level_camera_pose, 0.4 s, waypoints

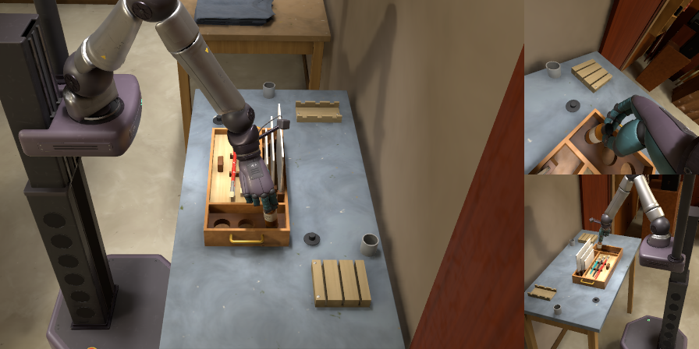R 34 985 983, 14 98 15, 28 10 -96, 13, tips 15 31 124, 25 61 125, 7 57 125, -10 43 55, -22 42 51. Base. Camera 1108, 1 67 74, 100 -2 0
R508746496514598515528510404013t500500500i500500500m500500500r500500500l500500500 B500500500

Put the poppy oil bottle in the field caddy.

R508747496518597514527509404000t501513497i498492498m500495498l501499501 B500501500
